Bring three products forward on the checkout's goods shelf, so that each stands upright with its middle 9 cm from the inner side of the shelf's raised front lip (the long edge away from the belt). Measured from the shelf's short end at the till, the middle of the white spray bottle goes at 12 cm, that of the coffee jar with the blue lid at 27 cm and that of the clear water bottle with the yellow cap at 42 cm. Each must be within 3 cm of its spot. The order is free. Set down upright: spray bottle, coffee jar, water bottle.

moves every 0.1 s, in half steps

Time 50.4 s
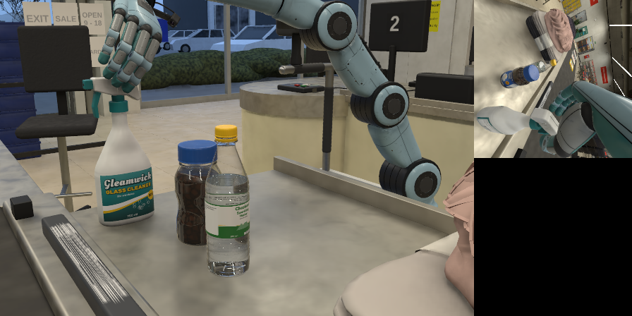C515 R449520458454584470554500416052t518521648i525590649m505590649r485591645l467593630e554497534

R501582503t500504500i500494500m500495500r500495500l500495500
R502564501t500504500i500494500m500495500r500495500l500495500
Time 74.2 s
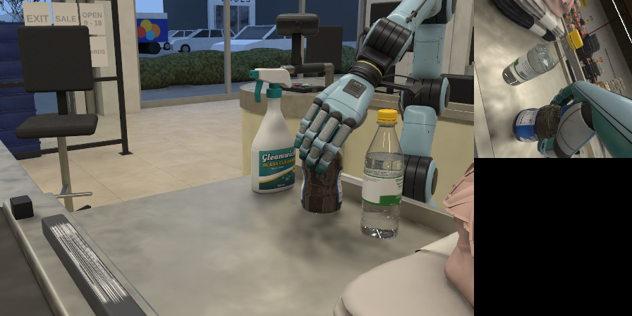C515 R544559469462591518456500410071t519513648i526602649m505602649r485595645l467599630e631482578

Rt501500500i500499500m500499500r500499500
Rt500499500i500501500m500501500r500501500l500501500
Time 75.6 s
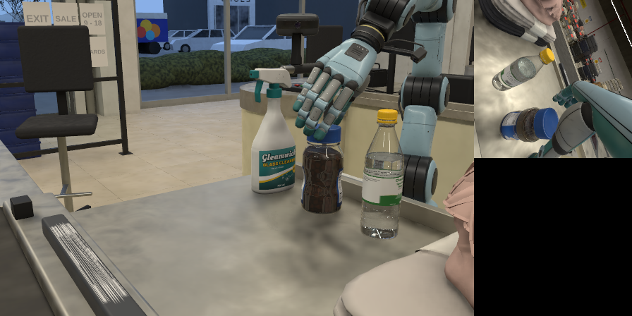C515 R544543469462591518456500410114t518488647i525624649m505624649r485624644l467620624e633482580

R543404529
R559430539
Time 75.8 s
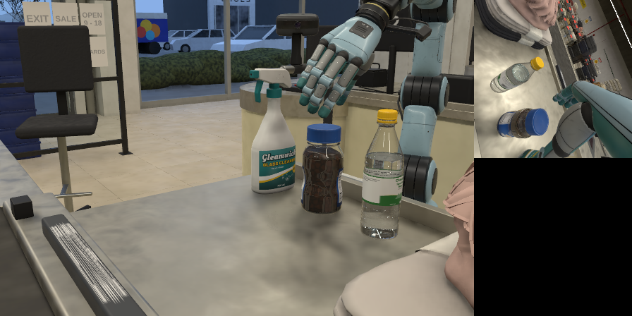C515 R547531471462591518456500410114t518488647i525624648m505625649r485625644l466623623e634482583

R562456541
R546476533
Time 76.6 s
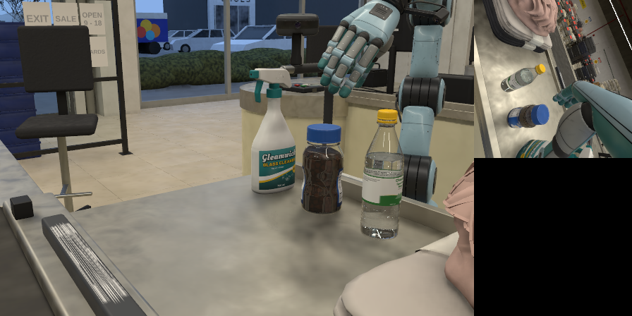C515 R556525477462591518456500410114t518487647i525624648m505625649r485625644l466623623e636484592

hold
hold
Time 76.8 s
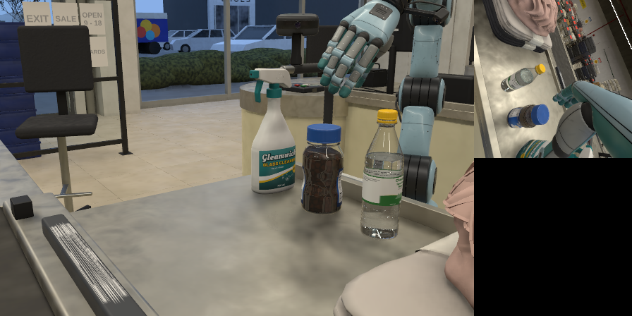C515 R556525477462591519456500410114t518487647i525624648m505625649r485625644l466623623e636484592

hold
hold
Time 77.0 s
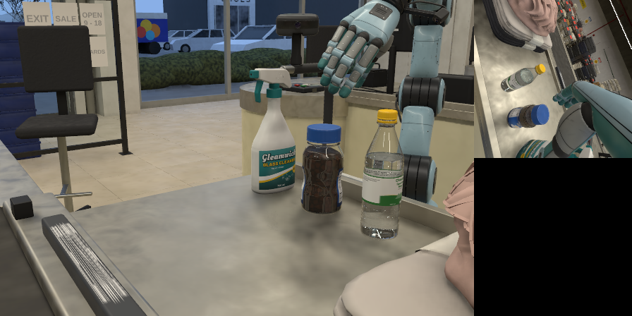C515 R556525477462591519456500410114t518487647i525624648m505625649r485625644l466623623e636484592

hold
hold
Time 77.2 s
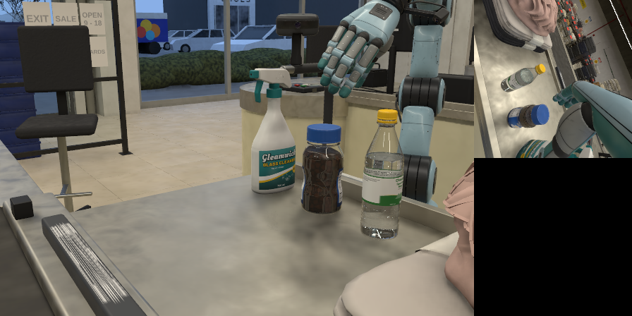C515 R556525477462591519456500410114t518487647i525624648m505625649r485625644l466623623e636484592

done
